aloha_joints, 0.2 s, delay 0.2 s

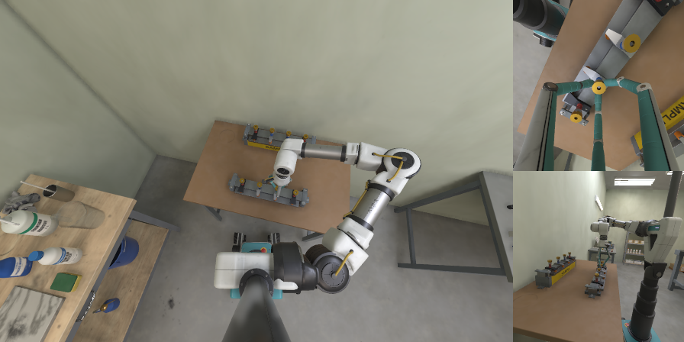R joints 108 43 -113 121 -85 74 -97, 378 -109 104, 0 0 -100, 99 -14 0, 21, tips 0 -17 199, 16 9 199, -14 8 199. Torso joints 378. Base. Camera 57 -7 1030, 41 1 -91, 2 -100 0
[1.888, 0.754, -1.974, 2.114, -1.488, 1.297, -1.696, 0.12, 0.000, -0.017, 0.199, 0.016, 0.009, 0.199, -0.014, 0.008, 0.199, 0.378, 0.000, 0.000, 0.000]

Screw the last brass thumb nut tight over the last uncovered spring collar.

[1.915, 0.745, -2.006, 2.113, -1.475, 1.270, -0.604, 0.04, 0.000, 0.000, 0.193, -0.005, -0.004, 0.190, 0.006, -0.002, 0.191, 0.378, 0.000, 0.000, 0.000]
